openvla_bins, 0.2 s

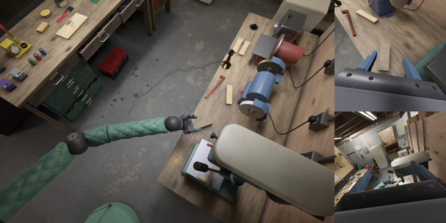R 37 397 257, 43 -80 42, 89 46 -5, 110. L 185 74 1117, 75 3 66, 25 91 -33, 71. Camera 1204, -2 -40 -92

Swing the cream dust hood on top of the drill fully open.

128 128 128 128 128 128 255 121 126 91 139 137 141 116
